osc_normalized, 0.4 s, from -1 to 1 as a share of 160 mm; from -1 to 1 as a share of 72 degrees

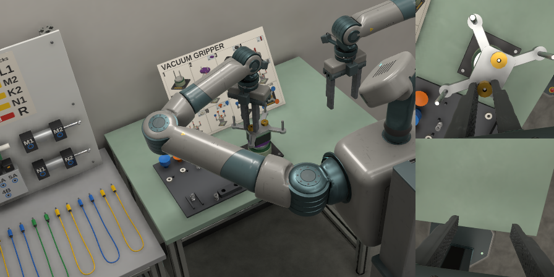R 445 -101 179, 0 0 -100, 9 -100 0, 84. L 513 196 136, -1 0 -100, -78 -62 0, 22. Base. Camera -773 725 1355, 71 -21 -67, -37 -92 -11

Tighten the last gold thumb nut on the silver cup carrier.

[0.000, 0.000, 0.000, 0.000, 0.000, 0.000, -0.31, 0.001, 0.004, -0.003, 0.000, -0.003, 0.001, 0.42, 0.000, 0.000, 0.000]
